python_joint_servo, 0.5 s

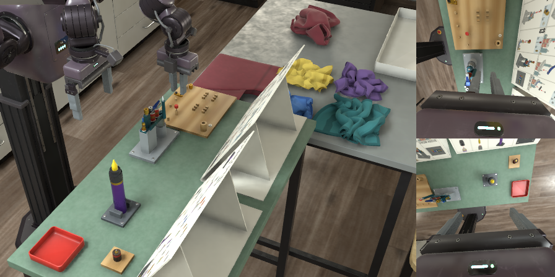R joints 164 36 -146 101 -84 51 128, 442 -290 328, 0 0 -100, 0 -100 0, 110. L joints 139 4 -133 93 -50 47 -98, 496 21 193, 0 1 -100, 100 -9 0, 21. Torso joints 751. Base. Camera 1134 -1083 1047, -34 69 -63, 90 44 0
right.servo_j([2.855, 0.626, -2.540, 1.756, -1.473, 0.893, 2.241])
right.gripper.move(0.110)
left.servo_j([2.418, 0.061, -2.314, 1.616, -0.866, 0.815, -1.706])
left.gripper.move(0.021)
torso.move(0.751)
base.move(0.000, 0.000, 0.000)

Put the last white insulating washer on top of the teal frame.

left.servo_j([2.258, 0.193, -2.248, 1.539, -1.076, 0.685, -0.987])
